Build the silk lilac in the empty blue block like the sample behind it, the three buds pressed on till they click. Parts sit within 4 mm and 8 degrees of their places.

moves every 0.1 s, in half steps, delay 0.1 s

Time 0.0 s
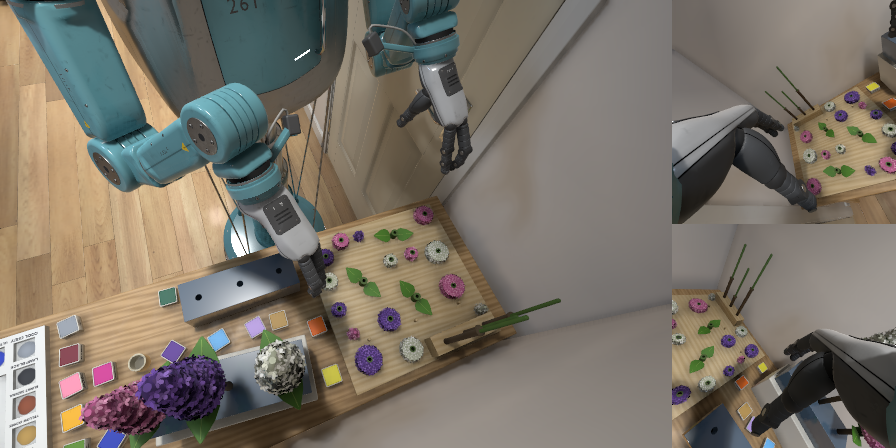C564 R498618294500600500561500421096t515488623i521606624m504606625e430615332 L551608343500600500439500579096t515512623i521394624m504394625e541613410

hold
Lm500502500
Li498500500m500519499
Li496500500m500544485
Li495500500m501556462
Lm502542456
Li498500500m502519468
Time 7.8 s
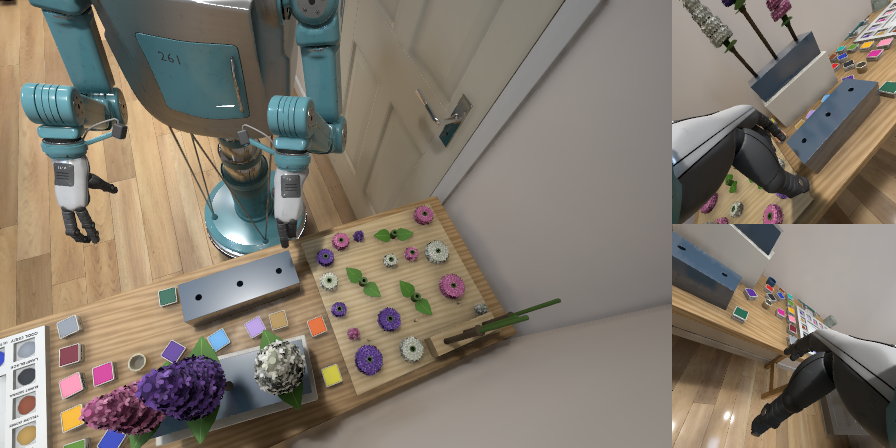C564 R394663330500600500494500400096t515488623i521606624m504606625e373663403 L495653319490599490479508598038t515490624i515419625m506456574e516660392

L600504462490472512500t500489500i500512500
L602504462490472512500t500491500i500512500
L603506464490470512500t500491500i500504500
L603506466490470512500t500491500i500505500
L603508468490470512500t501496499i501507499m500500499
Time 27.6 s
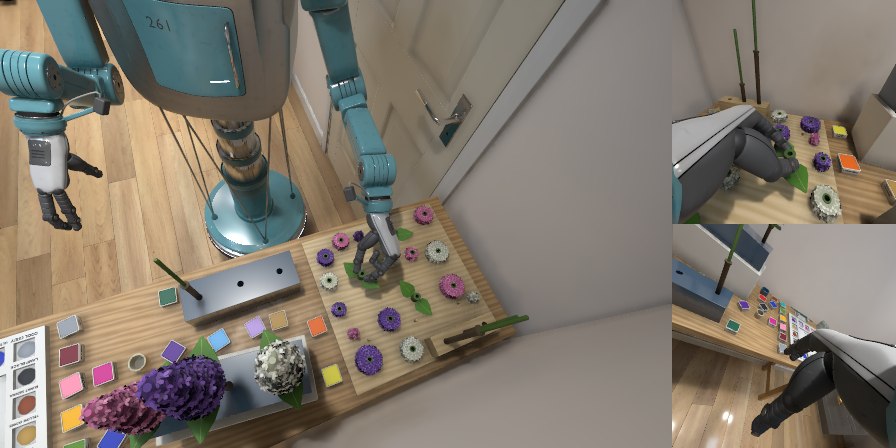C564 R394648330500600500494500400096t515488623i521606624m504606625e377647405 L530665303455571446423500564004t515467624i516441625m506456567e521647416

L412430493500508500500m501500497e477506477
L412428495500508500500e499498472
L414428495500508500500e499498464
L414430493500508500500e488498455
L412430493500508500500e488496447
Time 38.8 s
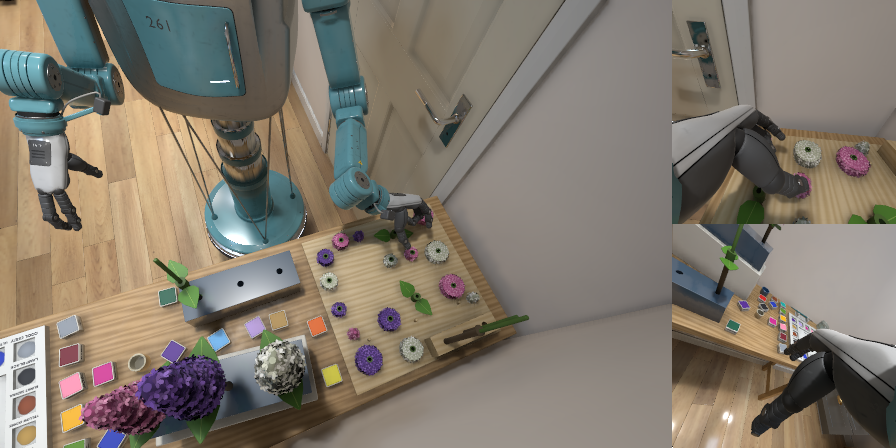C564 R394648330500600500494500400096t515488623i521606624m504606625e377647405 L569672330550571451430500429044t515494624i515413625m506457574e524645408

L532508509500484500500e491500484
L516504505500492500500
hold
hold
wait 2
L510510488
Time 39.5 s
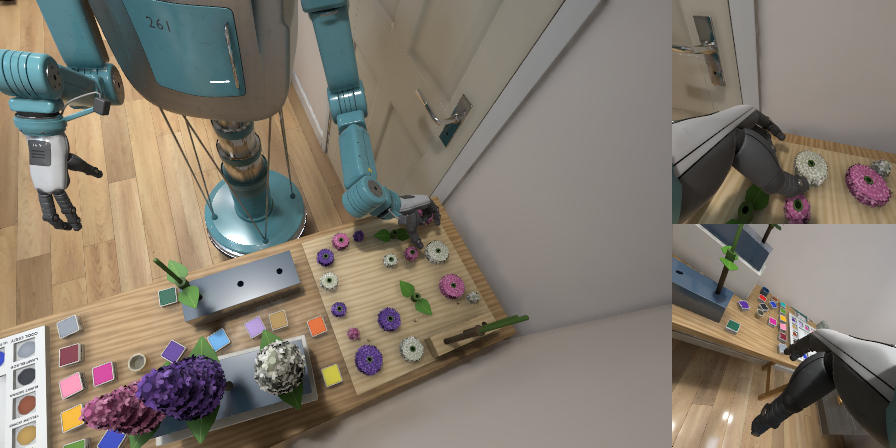C564 R394648330500600500494500400096t515488623i521606624m504606625e377647405 L575673332555571456437500422044t515494624i515413625m506457574e523645404

L523522477
L531532469
L531538469
L523536479
L512528488t500495500i500504500
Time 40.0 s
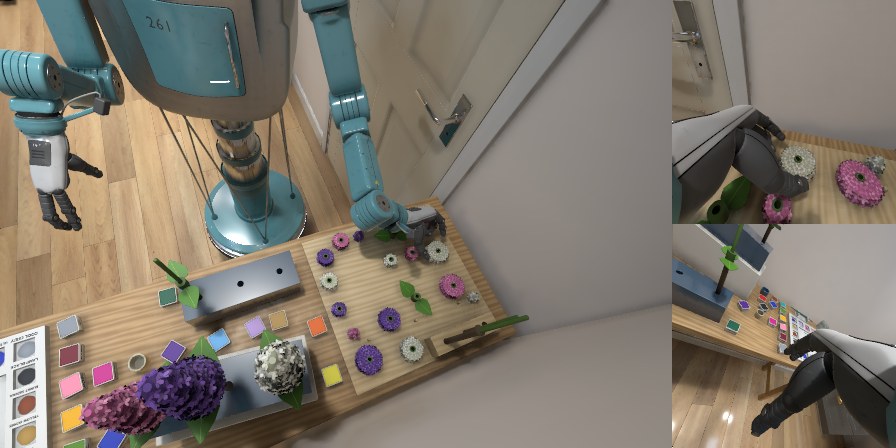C564 R394648330500600500494500400096t515488623i521606624m504606625e377647405 L582680326555571456437500422044t515494624i515413625m506457574e524643397

L504516496t500493500i500506500
L502506498i500506500
L500502498t500495500i500506500
Li500505500
Lt500501500i500501500
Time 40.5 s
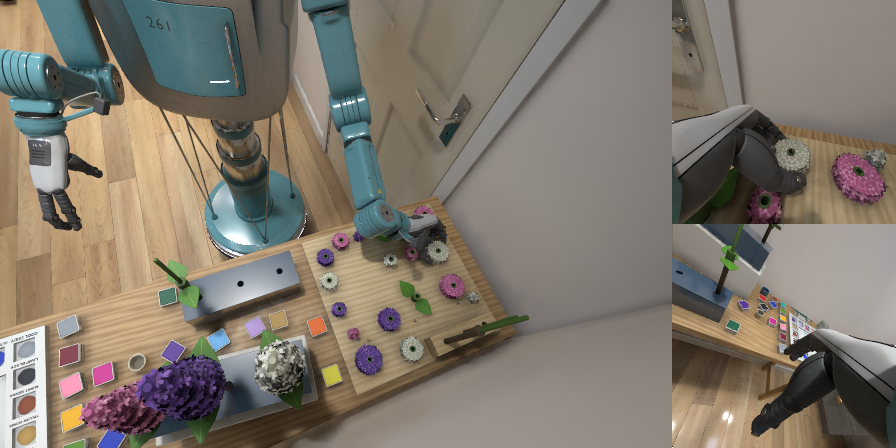C564 R394648330500600500494500400096t515488623i521606624m504606625e377647405 L583683325555571456437500422034t515487624i515420625m506457574e524643395

Lt500497500i500504500m500500499
Lt501491500i501508500m500500497
Lt501488499i501511499
Lm500500497
L500490502t501487498i501513498m500500497
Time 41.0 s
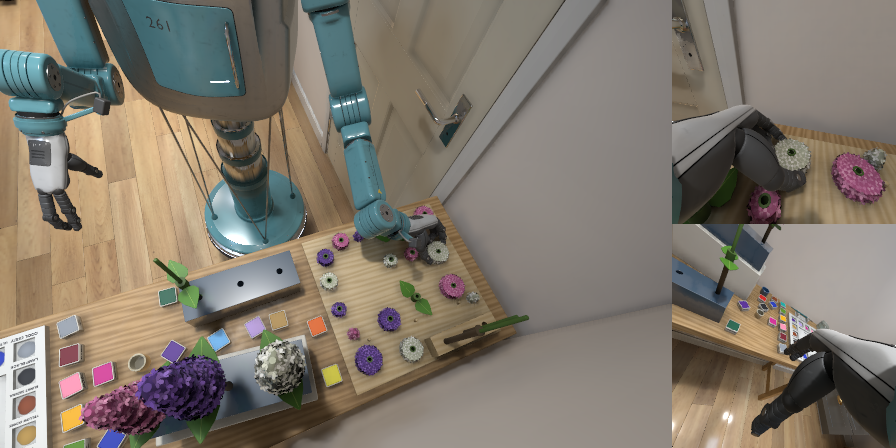C564 R394648330500600500494500400096t515488623i521606624m504606625e377647405 L583683324555571456437500422032t515486624i515421625m506457572e524643395

L500468502m500500497
L490444498500504500500m500500497
L472426495500514500500m500500497e511502520
L450426492500524500500e509504530
L430440487500532500500m500500497e503508532
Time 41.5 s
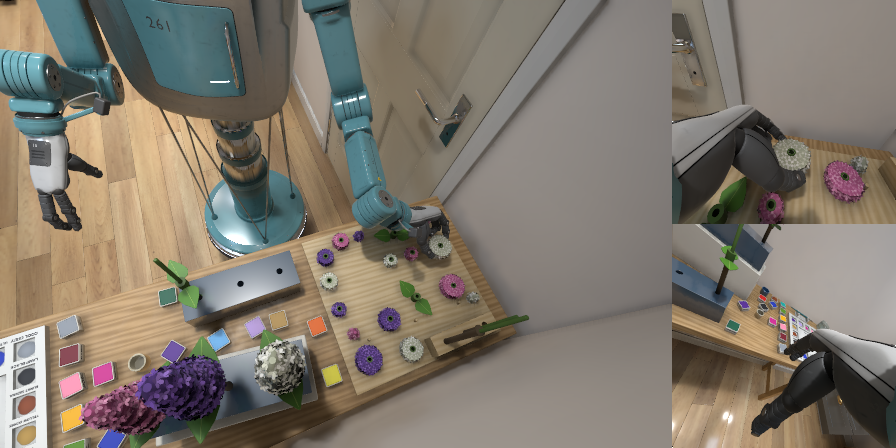C564 R394648330500600500494500400096t515488623i521606624m504606625e377647405 L579671324552571452432500426032t515486624i515422625m506457567e525643398

L421452485500536500500e497508530
L419458485500538498500e499506528
L419458483500538500500m500499498
L419458483500538500500
L419456483500538500500
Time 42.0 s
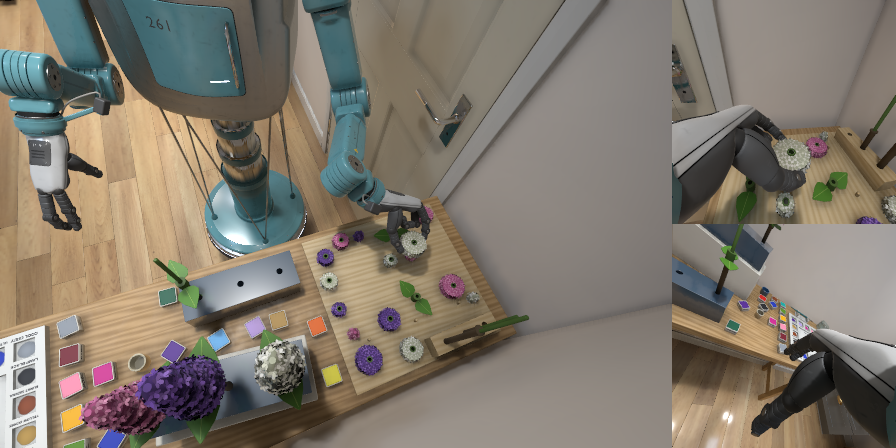C564 R394648330500600500494500400096t515488623i521606624m504606625e377647405 L555657318531571437410500455032t515486624i515422625m506456564e525645406

L421456483500538500500e506500506
L421456483500538500500e510498500
L421456483500540500500e506498494
L421456483500540500500e502498490
L421456483500538500500e501496484
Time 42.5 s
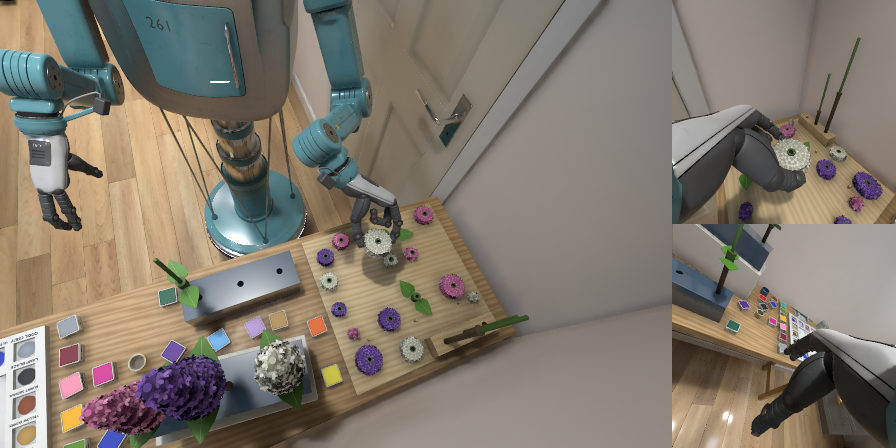C564 R394648330500600500494500400096t515488623i521606624m504606625e377647405 L535647314510571430401501486032t515486624i515422625m506456563e526645406

L419458481500538502500e499494478
L419458481500538502500e497494474
L421456481500538500500e495496468
L421456481500538500500e493494464
L419456481500540502500e491492462
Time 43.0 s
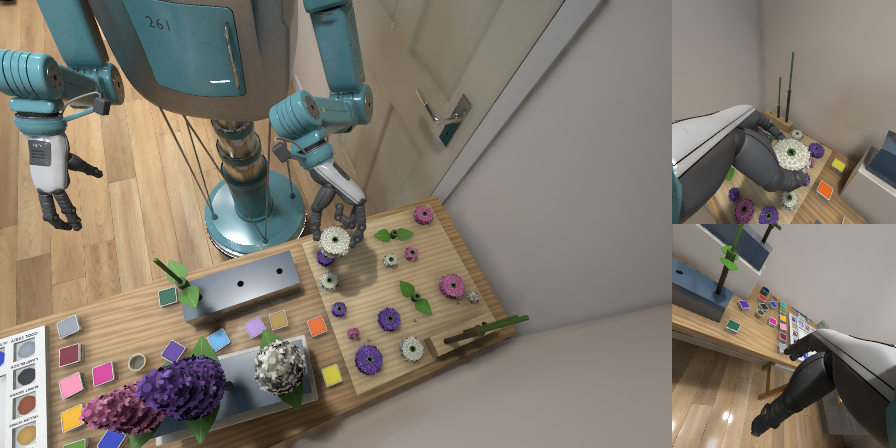C564 R394648330500600500494500400096t515488623i521606624m504606625e377647405 L513635309486571431402501520032t515486624i515422625m506456563e525643400

L419456481500540502500e490490458
L419456481500538500500e486488453
L419456479500538500500e482486451
L419456479500538502500e480484451
L421456481500538502500e478482449
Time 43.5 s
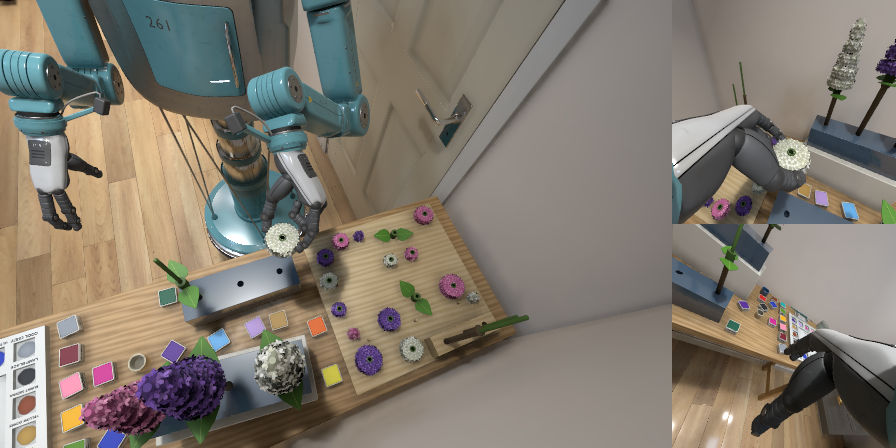C564 R394648330500600500494500400096t515488623i521606624m504606625e377647405 L491624304463571440415500552032t515486624i515422625m506456563e522640388

L421456481500538500500
L419456479500540500500
L425460479498536500500
L433464483498532502500
L445470486500526502500
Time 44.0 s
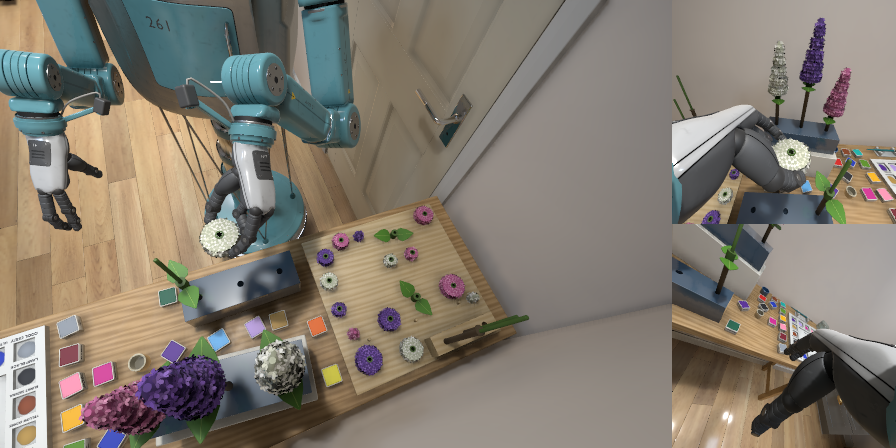C564 R394648330500600500494500400096t515488623i521606624m504606625e377647405 L468612298445571457439500579032t515486624i515422625m506456563e514634372

L454474488500522502500
L470482493500514500500
L486492497
L496500500500502500500
L500500500
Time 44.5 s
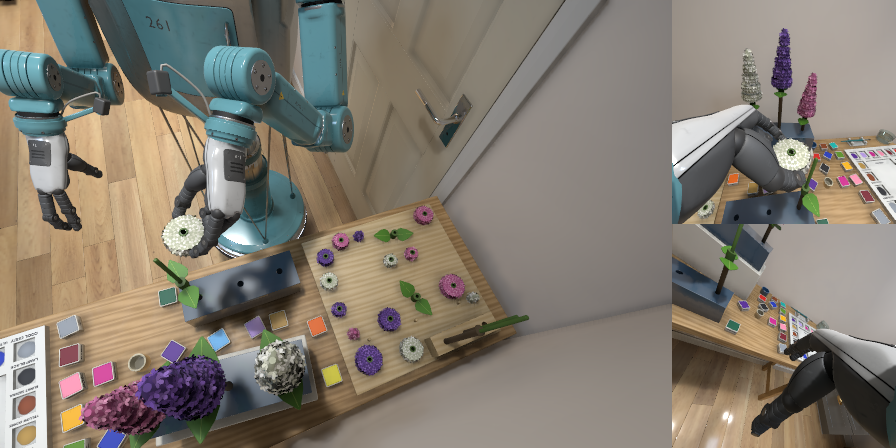C564 R394648330500600500494500400096t515488623i521606624m504606625e377647405 L461608297440571463448500585032t515486624i515422625m506456563e511631368

hold
hold
hold
L484502489e498494492
L467502479e497484480
L453502470e499472470
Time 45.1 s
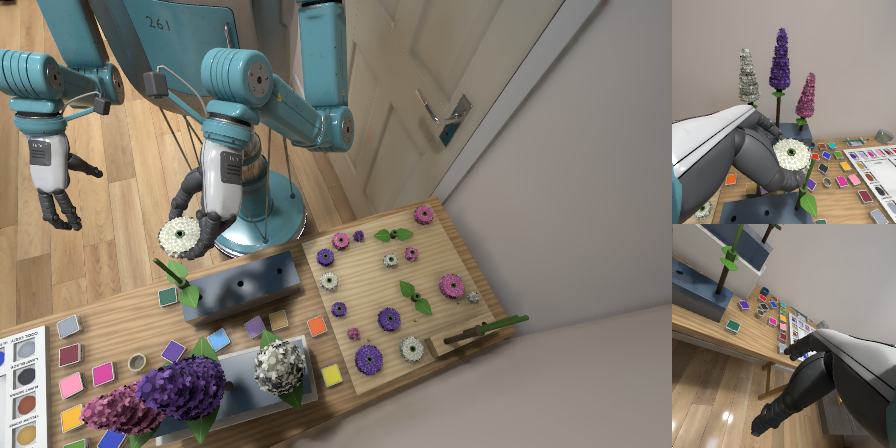C564 R394648330500600500494500400096t515488623i521606624m504606625e377647405 L457608295440571464448500586032t515486624i515422625m506456563e510629366

L449504468e501468468
L463512477e501480480
L480520487
L494522496
L500520500
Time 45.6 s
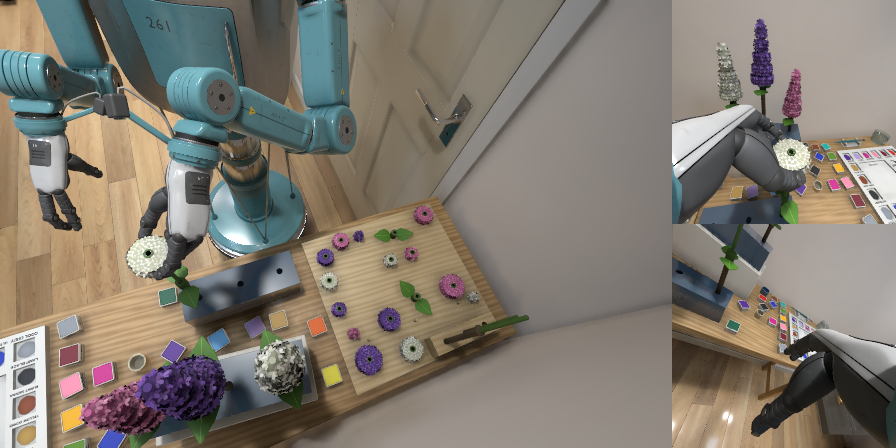C564 R394648330500600500494500400096t515488623i521606624m504606625e377647405 L450612289440571464448500586032t515486624i515422625m506456563e510626362

L500512500
L500504500
hold
hold
L500520500
L500542500
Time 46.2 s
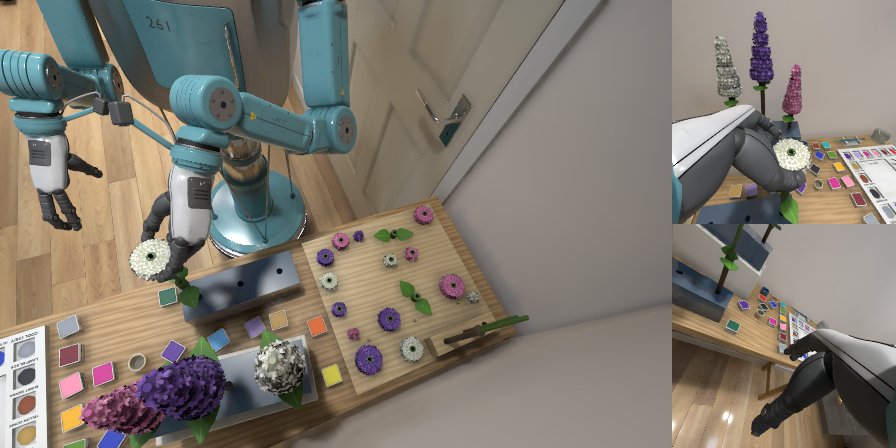C564 R394648330500600500494500400096t515488623i521606624m504606625e377647405 L450614290440571464448500586032t515486624i515422625m506456563e510627363

L500564500
L502576500
L500580500e517526537
L500576500t500491499i500509499m500499500e515522533
L500558500t500497500i500503500m500499500
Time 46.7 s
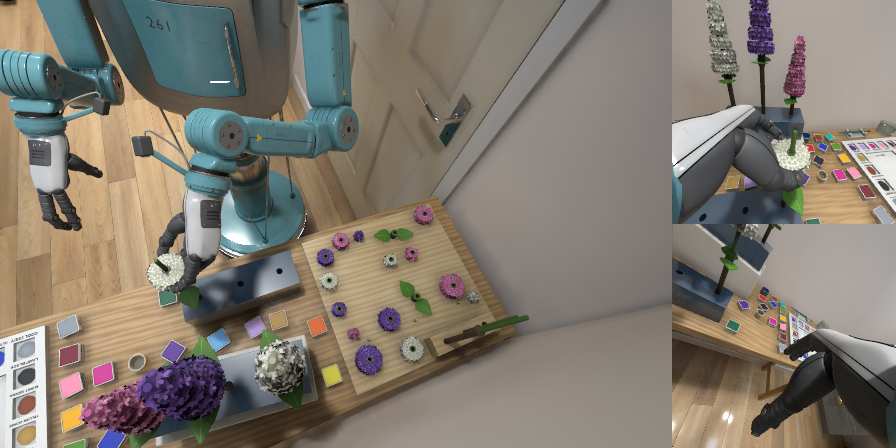C564 R394648330500600500494500400096t515488623i521606624m504606625e377647405 L450632289440571464448500586032t515486624i515422625m506456563e514634373

L500540502t500501500i500499500m500501500
L500518500t500501500m500501500
L500506500t500502500i500498500
Lt500502500i500498500
Lt500505500i500495500m500500502
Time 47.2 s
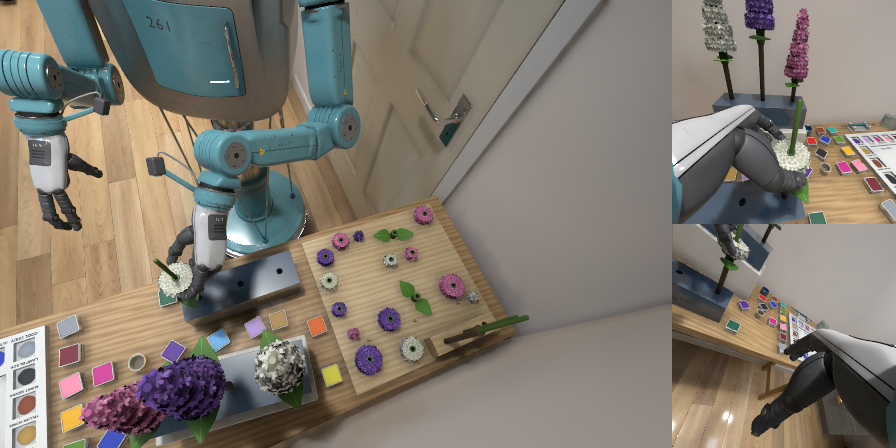C564 R394648330500600500494500400096t515488623i521606624m504606625e377647405 L450639289440571464448500586035t515488624i515420625m506456563e514636375

Lt500503500m500501506
Lm500500506
L510498506m500500506
L527496515m500500505
L553494526500498500500m500500504
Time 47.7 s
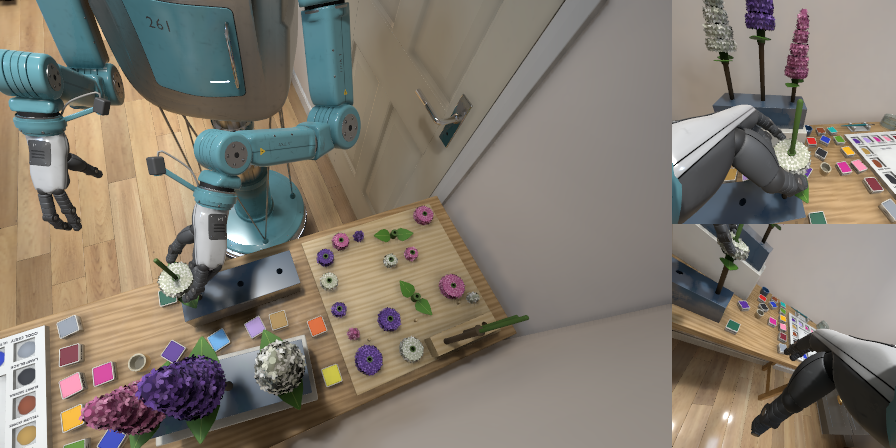C564 R394648330500600500494500400096t515488623i521606624m504606625e377647405 L451639290440571464448500585041t515492624i515415625m506456570e516636376

L577494535502494498500m500500503
L595500532506488494500t500498500i500501500e565496531
L603512520510480490500t500494500i500505500m500499500e559490524
L604520508512476488500t500498500i500502500m500500501e549490520
L604524500512476488500t500497500i500503500e541488518
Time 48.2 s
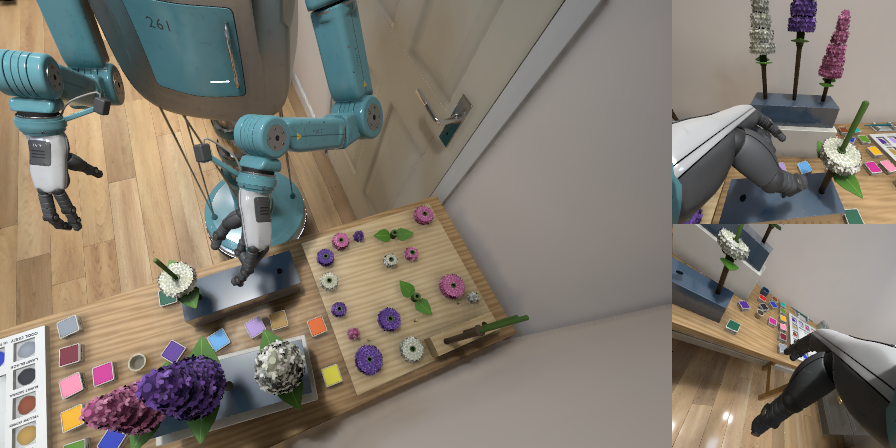C564 R394648330500600500494500400096t515488623i521606624m504606625e377647405 L471639297446575461441499581039t515490624i515416625m506456574e528636383

L604526494512478488500t500500501i500501500e541486516
L605526488510480488500t500500501
L603528484508482490500t500501500
L603530480508482492500t500500499
L601530478508484492500i500499500
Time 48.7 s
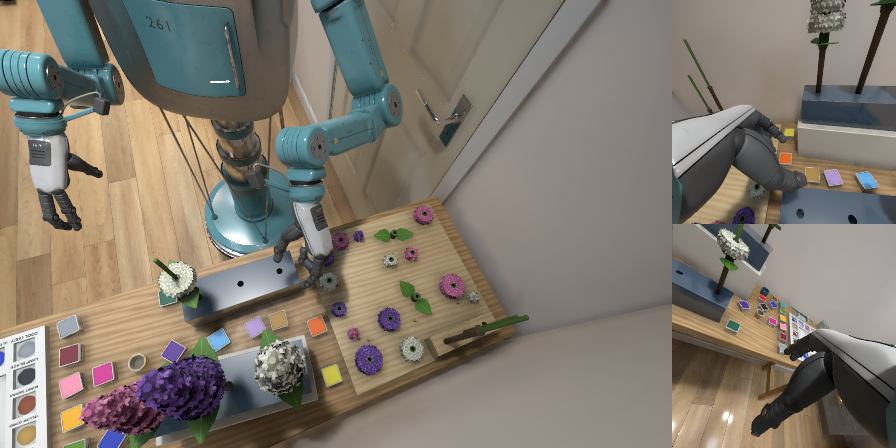C564 R394648330500600500494500400096t515488623i521606624m504606625e377647405 L499646296461583460426498568036t515488625i515419625m506457575e539632388

L601530474506486492500e530480503
L599532470506486492500e528478499
L599532466504488494500
L597532464504488494500
L596534462504490494500
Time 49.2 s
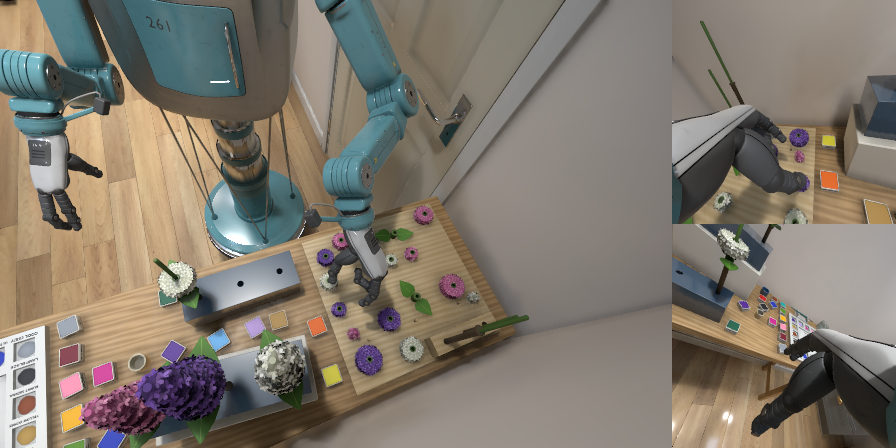C564 R394648330500600500494500400096t515488623i521606624m504606625e377647405 L526654289471587461418498558036t515488624i515418625m506457575e546628389

L596534460504490494500
L596534458504492496500
L592534458502494496500
L586534459502494496500
L572530463502494496500
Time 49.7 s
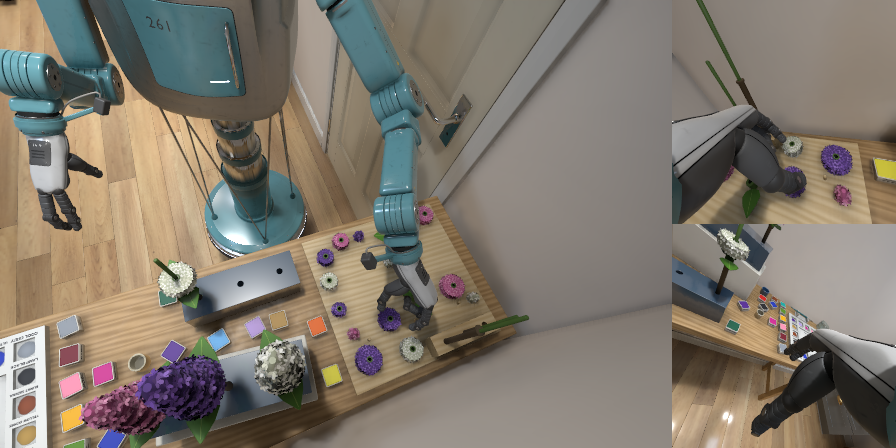C564 R394648330500600500494500400096t515488623i521606624m504606625e377647405 L551663279477590463414499551036t515488624i515418625m506457575e547623383

L557522468
L537514479500498498500
L516506491
hold
hold
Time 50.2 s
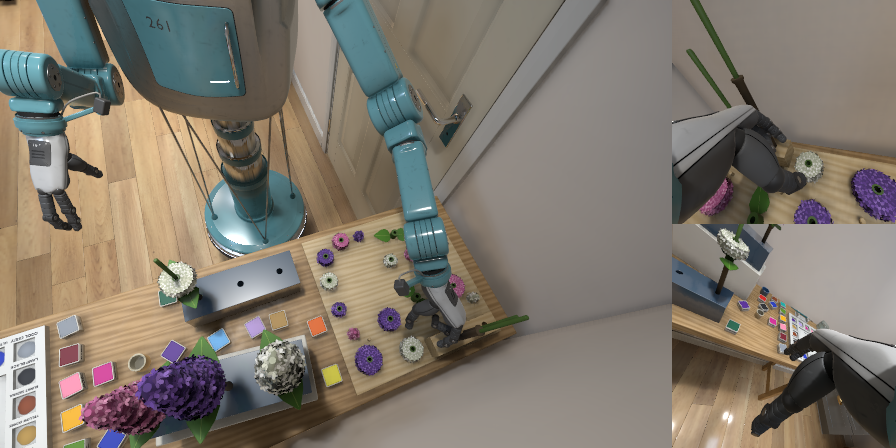C564 R394648330500600500494500400096t515488623i521606624m504606625e377647405 L565669272479591463413500548036t515488624i515418625m506457575e544620375

hold
hold
L494516492
L491534482
L487548475
L489552476
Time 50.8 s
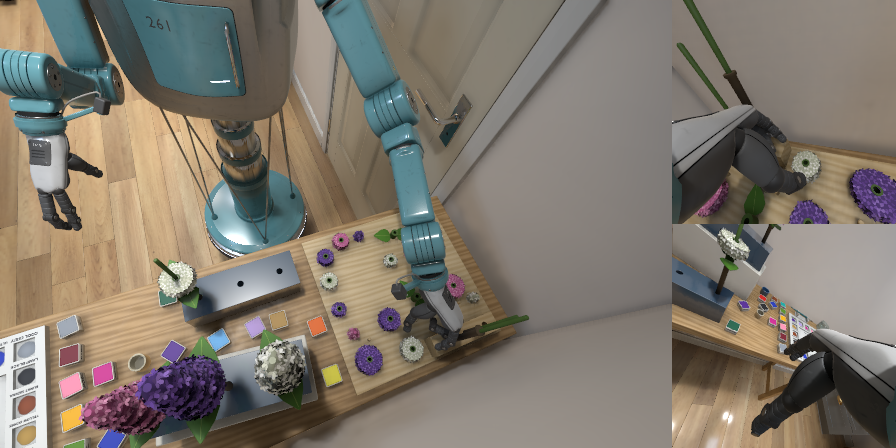C564 R394648330500600500494500400096t515488623i521606624m504606625e377647405 L564673270480591463413500548036t515488624i515418625m506457575e539619370

L493544484
L494532492t500497501i500503500
L498518496t500495501i500505500
L500508498t500495500i500505500
Lt500496500i500505500
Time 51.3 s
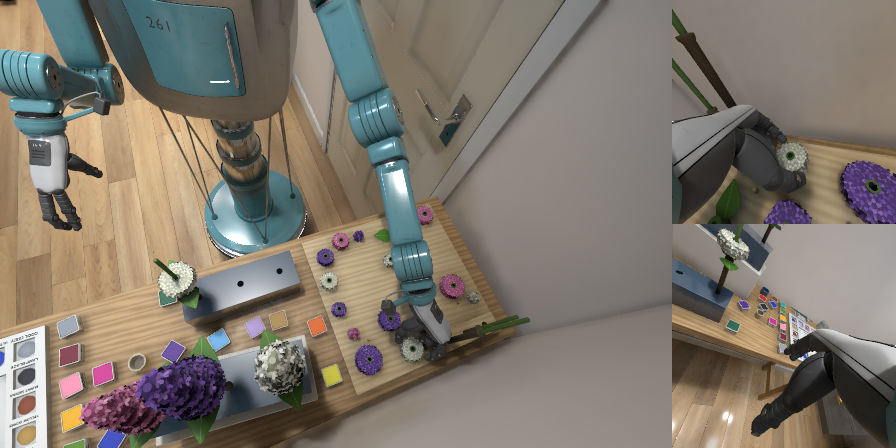C564 R394648330500600500494500400096t515488623i521606624m504606625e377647405 L562682267480591463413500548033t515486625i515420625m506457575e533618364

Lt500496500i500505500
Lt500499500i500503500
Lt501494499i501506499m500500498
Lt501489498i501510498m500500497
L498504502t501488498i501511498
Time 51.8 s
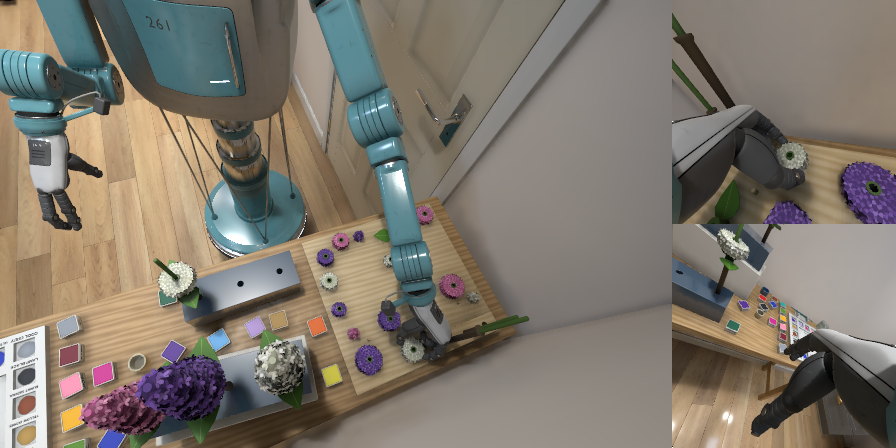C564 R394648330500600500494500400096t515488623i521606624m504606625e377647405 L562682266480591463412501548028t515484625i515424626m506457574e533617364

L498504502t501487498i501512498m500500497
Lm500500497
L500492502m500500497
L500470502m500500497
L492442504
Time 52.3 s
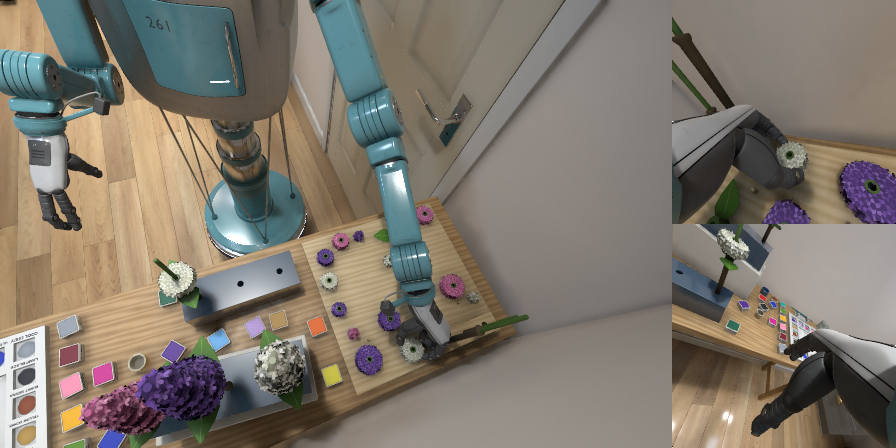C564 R394648330500600500494500400096t515488623i521606624m504606625e377647405 L562681267480591463413500548027t515482624i515425625m506456570e533618365

L473422515500502500500m500500497e544510542
L451418526500504500500e546512550
L430430537500508500500m500500497
L418440543500510502500
L412442543500510502500m500499498
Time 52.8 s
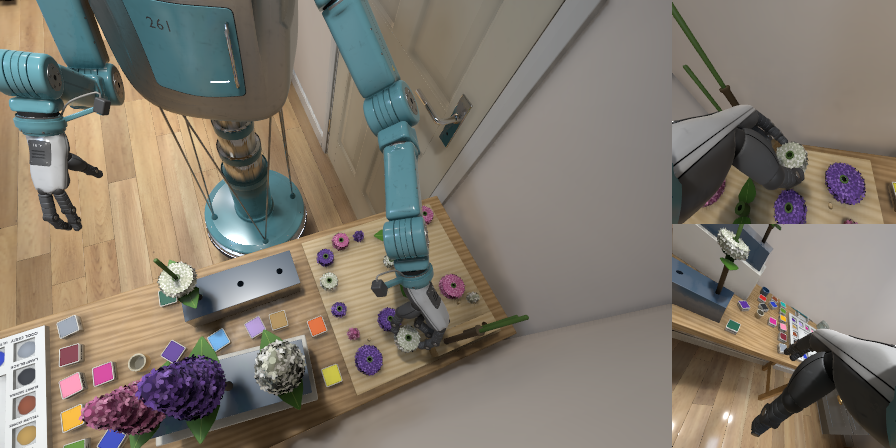C564 R394648330500600500494500400096t515488623i521606624m504606625e377647405 L553664271479591463414501551027t515482624i515425625m506456566e543621375

L412442541500512502500
L412442539502514500500
L411440537502516500500e504498502
L409442534500516502500e498496496
L409442530500518502500
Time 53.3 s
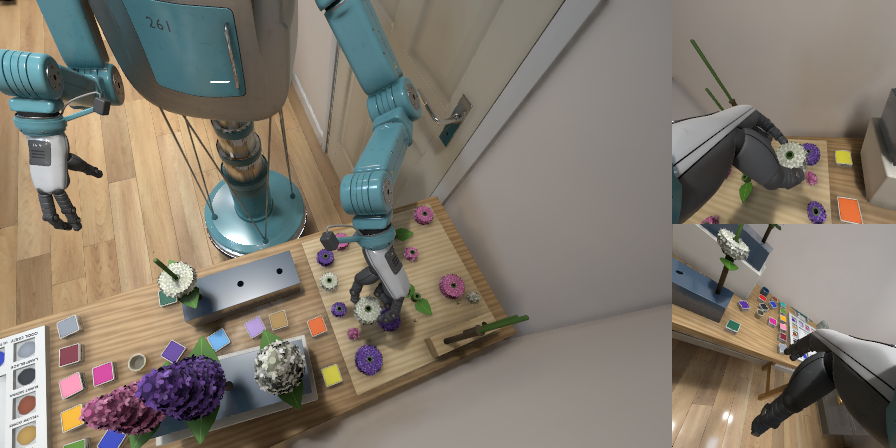C564 R394648330500600500494500400096t515488623i521606624m504606625e377647405 L530648282475591466420501560027t515482624i515425625m506455564e545623381

L409442528502520500500
L409440524502522500500
L407442522500524500500
L407442520500526500500
L407442516500528500500
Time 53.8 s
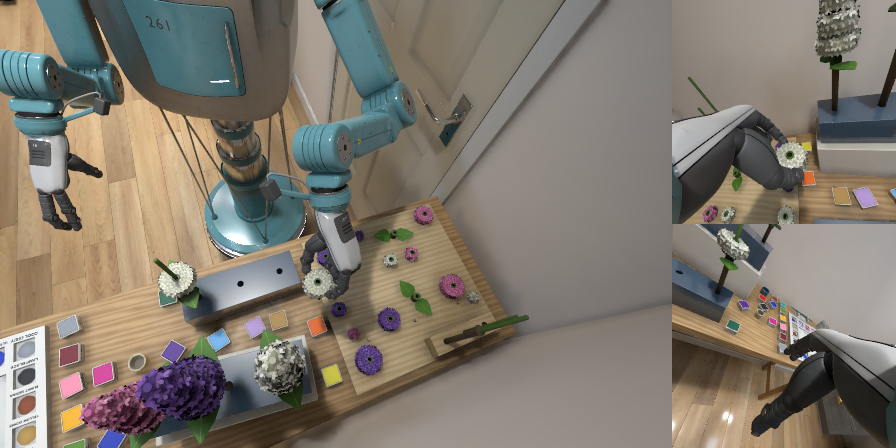C564 R394648330500600500494500400096t515488623i521606624m504606625e377647405 L505633289470591471432501573027t515482624i515425625m506455564e541623375

L405440512500530502500e466480453
L406442508500532502500
L406442504500534500500
L406444500500536500500
L412448499500534500500
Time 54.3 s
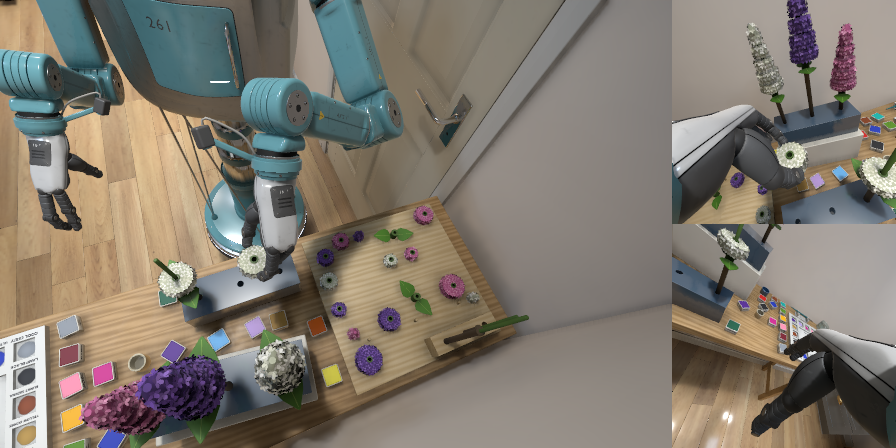C564 R394648330500600500494500400096t515488623i521606624m504606625e377647405 L480618292463591480454501589027t515482624i515425625m506455564e531618363

L426456497500530500500
L442466496500526500500
L458476494500520502500
L474486495500512502500
L488494498
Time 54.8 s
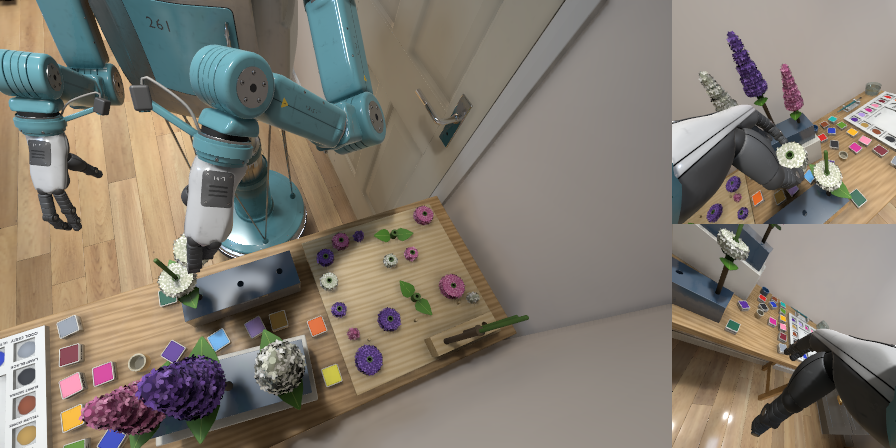C564 R394648330500600500494500400096t515488623i521606624m504606625e377647405 L462607292459591490479501598027t515482624i515425625m506455564e521612354

L498498500
hold
hold
hold
L484502497
L464502493
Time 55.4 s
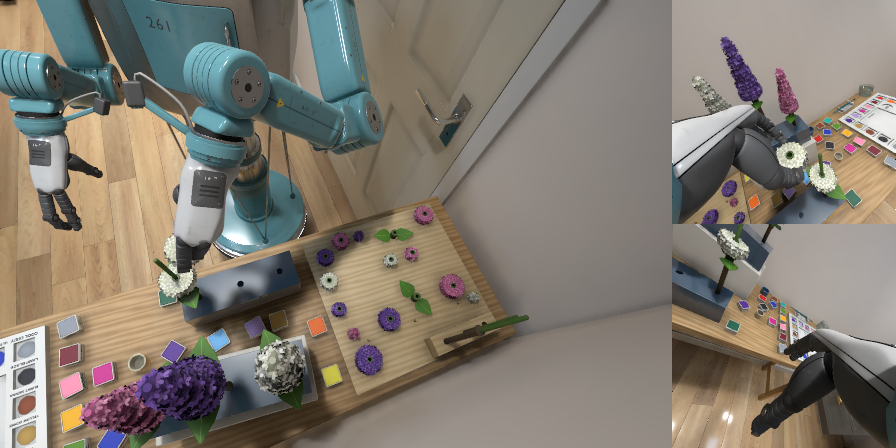C564 R394648330500600500494500400096t515488623i521606624m504606625e377647405 L461607291459591491480501598027t515482624i515425625m506455564e520611354

L448502490
L444506490
L460512492
L482520497
L496522500
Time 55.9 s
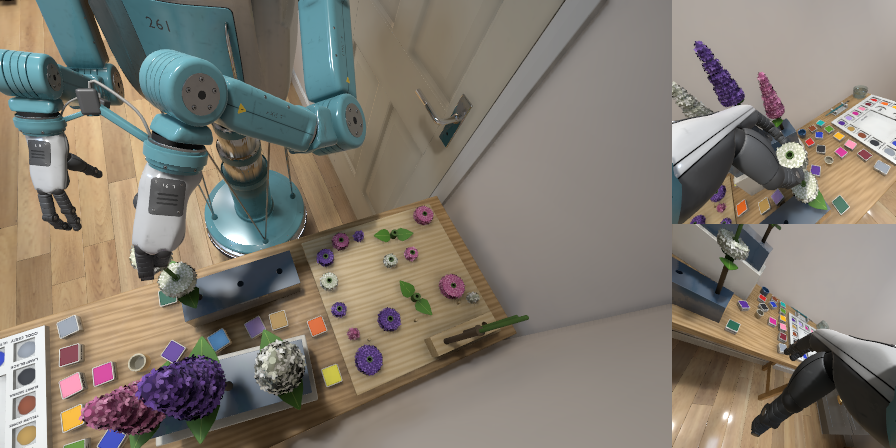C564 R394648330500600500494500400096t515488623i521606624m504606625e377647405 L449608289459591491480501598027t515482624i515425625m506455564e512610351

L500520500
L500510500
L500504500
hold
hold
L500522500
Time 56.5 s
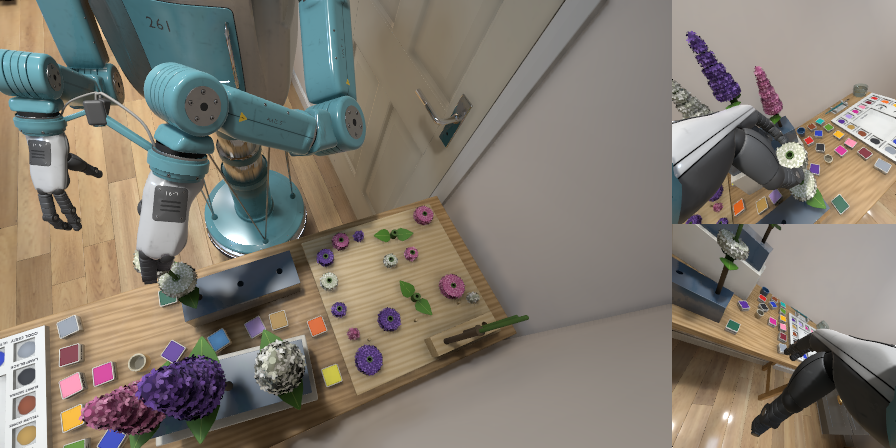C564 R394648330500600500494500400096t515488623i521606624m504606625e377647405 L449612289459591491481501598027t515482624i515425625m506455564e512612353

L500548500e513520515
L500572500
L502580500t501491499i501509499m500500499
L500568500t500497500i500503500
L500546500t500501500i500499500m500500501
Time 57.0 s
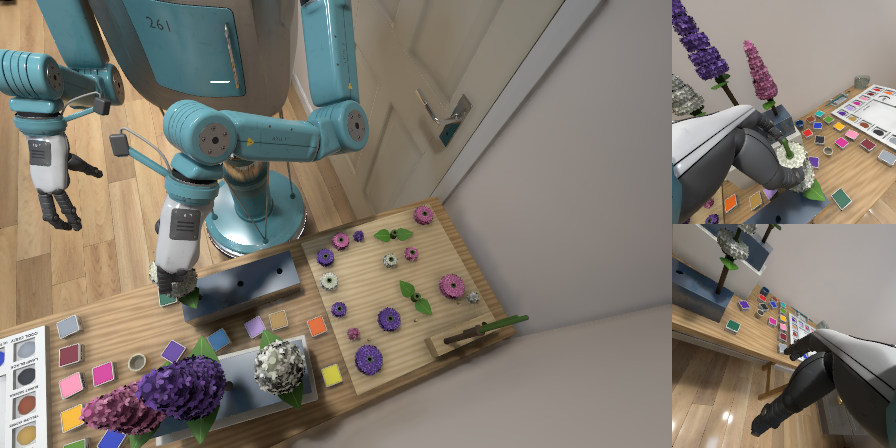C564 R394648330500600500494500400096t515488623i521606624m504606625e377647405 L449627289459591491480501598028t515482624i515424625m506455563e514618357

L500524500t500501500i500499500m500500501
Lt500502500i500498500
L500500500t500502500i500498500
Lt500504500i500497500
Lt500503500m500500502
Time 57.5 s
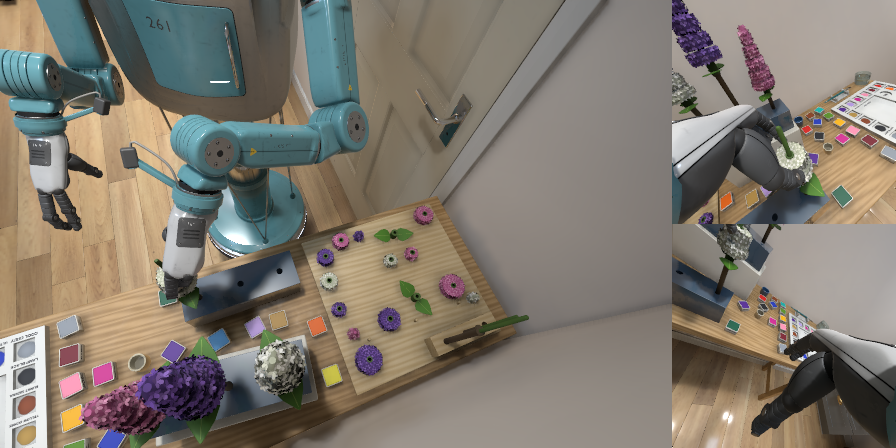C564 R394648330500600500494500400096t515488623i521606624m504606625e377647405 L449631289459591491480501598032t515486624i515421625m506455564e515621359

Li500498500m500501505
Lm500500506
L510498502m500500506
L528494505m500500505
L554498512500498500500
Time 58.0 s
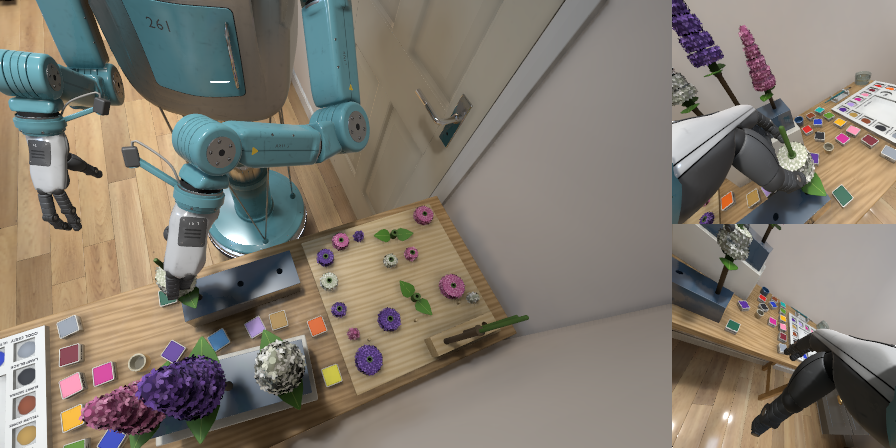C564 R394648330500600500494500400096t515488623i521606624m504606625e377647405 L451631289459591491480501598035t515488624i515419625m506456571e516621360

L577506519500496500500m500500502
L589522523498492502500t500498500i500502500
L589542527498484504500t500493500i500506500m500500499e574522561
L585556531498478504500t500498500i500502500m500500501
L583560531496472504500t500494499i500506499m500500499
